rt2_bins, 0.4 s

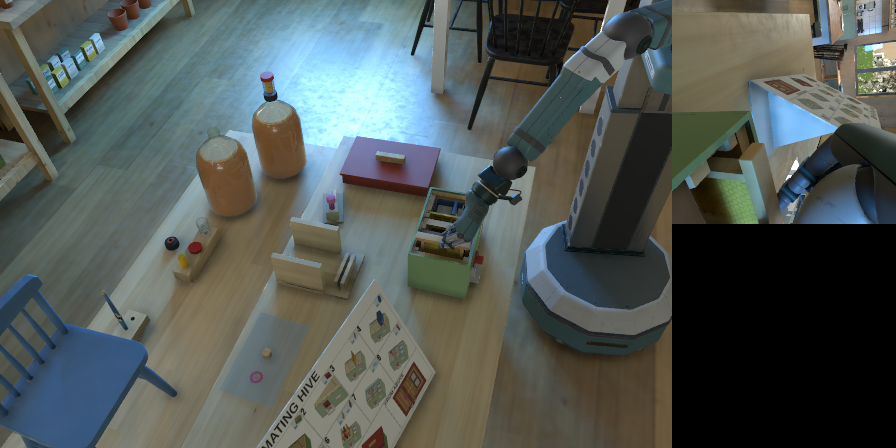R 562 -607 964, -10 -62 -78, 99 -16 -1, 6, tips 16 31 124, 16 60 125, 6 44 63. Base. Camera 1512 -626 2065, -65 -17 -74, -16 98 -8

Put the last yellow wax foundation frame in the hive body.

0 128 127 114 128 128 128 255 128 128 128 128 128 128 128 128 128 128 128 128
